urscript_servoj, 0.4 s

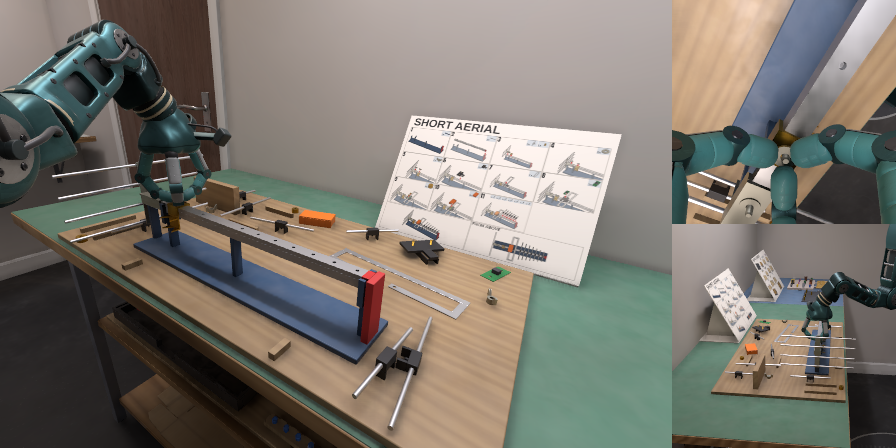R joints -39 0 117 -24 -84 -146, 372 175 113, 0 -1 -100, -100 0 0, 11, tips 0 -14 136, 12 7 136, -12 7 135. Torso joints 767. Base. Camera 64 -362 315, 78 50 -38, 56 -83 5
servoj([-0.6755, -0.0087, 2.0361, -0.4238, -1.4594, -2.5464])
rq_move(235)
set_thumb([0.000, -0.014, 0.136])
set_index([0.012, 0.007, 0.136])
set_middle([-0.012, 0.007, 0.135])
set_torso([0.767])
set_base([0.000, 0.000, 0.0000])

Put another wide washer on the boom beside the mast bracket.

rq_move(230)
set_thumb([0.000, -0.015, 0.136])
set_index([0.014, 0.008, 0.136])
set_middle([-0.014, 0.008, 0.135])
set_base([0.000, 0.000, 0.0001])
